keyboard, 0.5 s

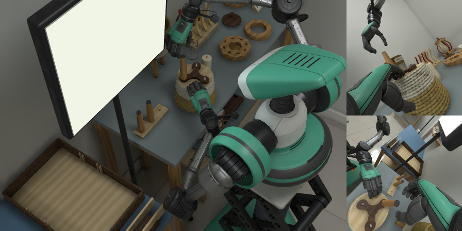R -13 1191 1273, 0 98 19, -63 15 -76, 47, tips 15 16 124, 21 78 125, 4 78 126, -13 78 122, -28 81 109. L 54 1391 1206, -17 65 74, 23 76 -61, 78, tips 15 0 124, 21 -93 125, 4 -93 125, -13 -94 121, -28 -95 107. Base. Camera 1506, -3 78 62, 100 4 0

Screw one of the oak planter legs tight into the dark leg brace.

R> f5 k10 q9 l1 L> x15 middle 0 -1 0
